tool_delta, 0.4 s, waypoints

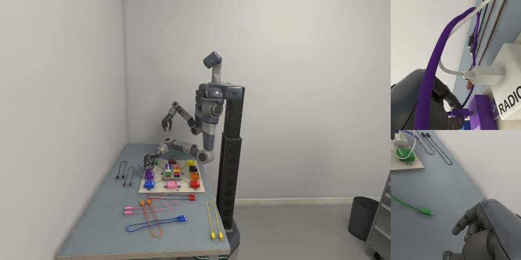R -221 520 1805, 9 99 -11, -76 0 -65, 15, tips 15 26 125, 15 69 126, 6 43 74, -10 40 66, -22 39 59. L -265 624 1214, 3 68 -73, 95 21 23, 0, tips 11 -36 124, 16 -56 126, 7 -45 63, -10 -43 56, -22 -42 51. Base. Camera 1485, 1 27 96, 100 -5 0

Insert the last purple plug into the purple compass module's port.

R500500500500500500499t500500500i500500500m500500500r500500500l501500499 L501501503496511499500t505477492i504523490m500500500r500500500l500500500 B500500500
